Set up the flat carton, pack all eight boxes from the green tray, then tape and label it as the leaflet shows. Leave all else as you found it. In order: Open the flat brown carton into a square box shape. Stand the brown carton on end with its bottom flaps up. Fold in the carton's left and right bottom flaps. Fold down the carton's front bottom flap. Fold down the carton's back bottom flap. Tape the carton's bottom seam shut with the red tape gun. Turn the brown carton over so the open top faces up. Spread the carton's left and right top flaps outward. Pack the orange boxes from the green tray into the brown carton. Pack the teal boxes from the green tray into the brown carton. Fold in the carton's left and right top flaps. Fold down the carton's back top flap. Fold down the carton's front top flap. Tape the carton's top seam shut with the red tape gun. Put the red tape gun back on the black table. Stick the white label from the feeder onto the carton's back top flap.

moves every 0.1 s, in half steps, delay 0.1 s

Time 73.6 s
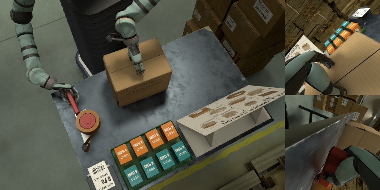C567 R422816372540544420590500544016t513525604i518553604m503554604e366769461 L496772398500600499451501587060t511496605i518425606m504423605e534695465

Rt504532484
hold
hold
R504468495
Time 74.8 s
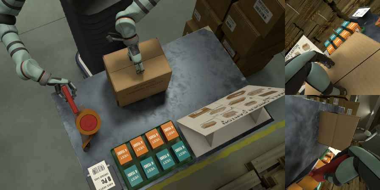C567 R426782363535561429589500545016t512525604i516553604m504554605e354757446 L496772398500600499451501587060t511496605i518425606m504423605e534695465

R517432468536500517500
R517440468536500517500
R519446467538500518500i501479491m499488495
R520452465538502518500
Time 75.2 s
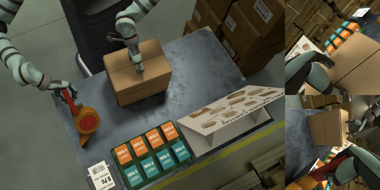C567 R430770357525583450589500545016t512525604i516553604m504554605e354743425 L496772398500600499451501587060t511497605i518425606m504423605e534695465

R519460463536502519500
R524470452536500519500
R532476440536500517500
R536476435535500516500t505533483i503478490m501490495
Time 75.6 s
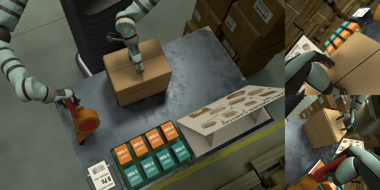C567 R434763347511597476589500545016t512525604i514553604m502553605e367729406 L496772398500600499451501587060t511497605i518425606m504423605e534695465

R532470440530500516500
R523454460519502511500
R513444482507502503500
R505462498502500501500t502533484i502477490
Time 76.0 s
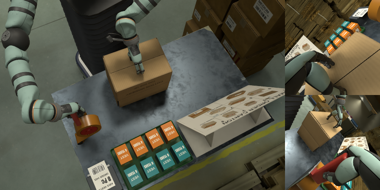C567 R439757337502600496590500544015t514525604i514553605m502553605e391715393 L496772398500600499451501587060t511497605i518425606m504423605e534694465

R501484503
R501494503
Ri498479491m501489495
R505490504
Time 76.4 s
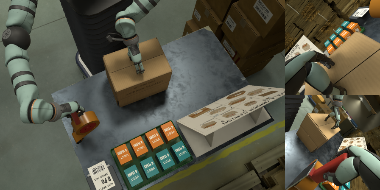C567 R440754336502600497590500544016t512525604i520552605m503554605e393712392 L496772398500600499451501587060t511497605i518425606m504423605e534694465

R507470514501498498500
R511446525504496495500
R515420535508494493500
R518402543510494492500
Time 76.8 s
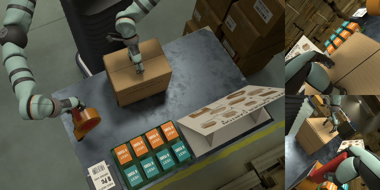C567 R442744341504600500588496547016t512525604i518553605m503554605e390709392 L496772398500600499451501587060t511497605i518425606m504423605e534694465

R521390549513492491500e493474501
R524386553514492489500e499472497
R531390552513494486500
R542400548514498484500
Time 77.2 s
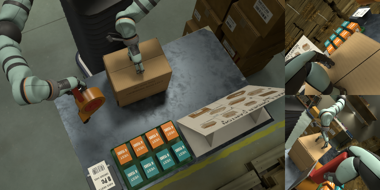C567 R447720352512599509585485550016t512525604i518553605m503554605e388703392 L496772398500600499451501587060t511497605i518425606m504423605e534695465

R559418545513502482500
R577436542514508478500
R596454540514512474500t504532484i498478490m501487494
R610470539514514474500
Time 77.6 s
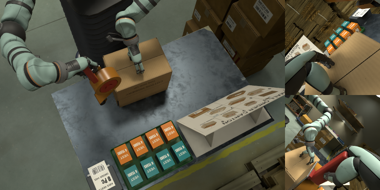C567 R461707360525595517584470545016t512525604i518553605m503554605e392704391 L496772398500600499451501587060t511497605i518425606m504423605e534695465

R614480539513512477500e566552504
R617488543509510480500i495481491
R618494545505506485500
R616498549503502488500t507533484m501486493
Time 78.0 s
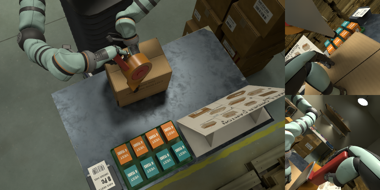C567 R489704370540589522582454535015t510525604i523551605m503555606e410715392 L496772398500600499451501587060t511497605i518425606m504423605e534695465

R614500554
R612500558
R609496565499502502500t509533484e582500522
R605496573498502508500
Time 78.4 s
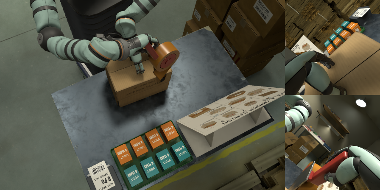C567 R511704381542588523581453535015t510525604i523551605m504555606e422716394 L496772398500600499451501587060t511497605i518425606m504423605e534695465

R603494578497500512500
R601494582496500514500t509533484i493481491
R592504582495502515500
R580520579494502517500
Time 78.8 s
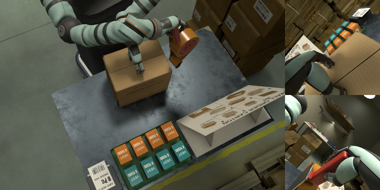C567 R535705400531593521586464535016t512524604i523551605m504555605e444709402 L496772398500600499451501587060t511497605i518425606m504423605e534695465

R564542576492500518500i493479490m500486493
R548560573492500518500
R524568562492500516500
R506568549494500513500e511540518
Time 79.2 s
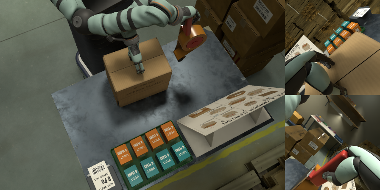C567 R545715414518597516590477537016t515524604i520553605m503552604e452708408 L496772398500600499451501587060t512497605i518424606m504423605e534695465

R492554532497500507500m501490494e496542509
R481536513e485528493
R478518501e474516486
R478504494502502496500e474512484
